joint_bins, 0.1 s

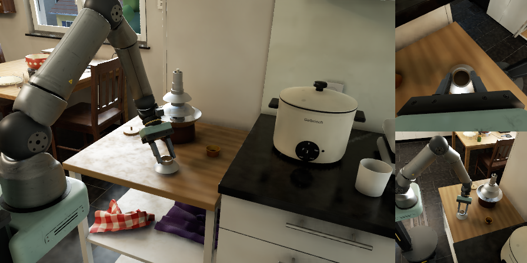R joints 11 40 6 115 130 -56 -26, 425 -174 869, -32 -55 -77, -87 50 0, 45. Torso joints 533. Base. Camera -418 -610 1411, 85 32 -42, 37 -93 4

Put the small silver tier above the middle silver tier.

130 119 130 128 131 123 121 73 128 128 128 128
